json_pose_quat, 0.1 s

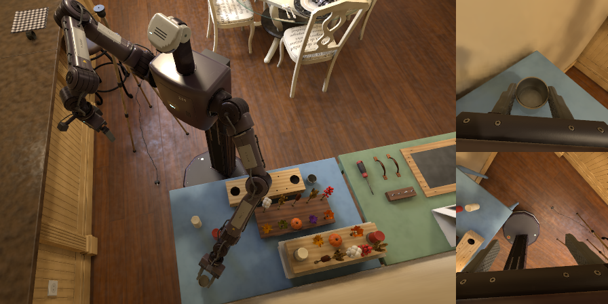R 404 -184 576, 0 0 -100, 0 -100 0, 110. L 629 413 72, 77 -1 -64, -1 -100 0, 51. Base. Camera 588 565 1486, -37 -27 -89, -55 84 -3
{"right": {"position": [0.404, -0.184, 0.576], "rotation": [0.001, 1.000, 0.000, -0.002], "gripper": 0.110}, "left": {"position": [0.629, 0.413, 0.072], "rotation": [0.003, 0.906, -0.003, 0.423], "gripper": 0.051}, "base": [0.000, 0.000, 0.000]}

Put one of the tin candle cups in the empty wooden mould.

{"right": {"position": [0.403, -0.184, 0.576], "rotation": [0.000, 1.000, 0.000, -0.001]}, "left": {"position": [0.598, 0.403, 0.098], "rotation": [0.014, 0.906, -0.027, 0.422], "gripper": 0.045}}
